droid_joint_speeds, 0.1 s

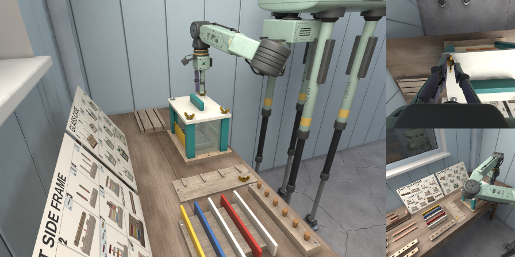R joints -55 101 69 133 -113 -98 103, 536 -75 936, 0 0 -100, 7 100 0, 16. Torso joints 621. Base. Camera 921 868 1252, -31 -84 -45, -94 35 -1

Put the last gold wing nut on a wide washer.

[0.01, 0.02, -0.08, -0.04, -0.06, -0.06, 0.09, 0.87, 0.000, 0.000, 0.000, 0.00]
